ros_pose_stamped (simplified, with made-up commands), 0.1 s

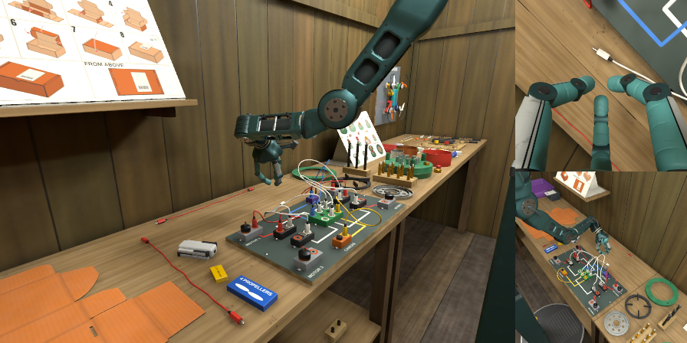R 536 -4 106, 7 -33 -94, -18 92 -34, 18, tips 0 -17 152, 15 9 152, -15 9 153. Base. Camera -90 690 396, 69 -68 -27, -71 -71 -3
pose: {position: {x: 0.5360, y: -0.0036, z: 0.1060}, orientation: {x: -0.097, y: 0.980, z: -0.172, w: 0.016}}
gripper: {position: 0.0180}
thumb: {thumb_x: 0.0000, thumb_y: -0.0174, thumb_z: 0.1523}
index: {index_x: 0.0150, index_y: 0.0086, index_z: 0.1522}
middle: {middle_x: -0.0150, middle_y: 0.0086, middle_z: 0.1527}
base: {forward: 0.0000, left: 0.0000, turn_left: 0.000}

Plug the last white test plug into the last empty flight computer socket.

pose: {position: {x: 0.5363, y: -0.0035, z: 0.0850}, orientation: {x: -0.097, y: 0.980, z: -0.171, w: 0.017}}
gripper: {position: 0.0181}
thumb: {thumb_x: 0.0000, thumb_y: -0.0175, thumb_z: 0.1524}
index: {index_x: 0.0148, index_y: 0.0087, index_z: 0.1526}
middle: {middle_x: -0.0149, middle_y: 0.0086, middle_z: 0.1530}
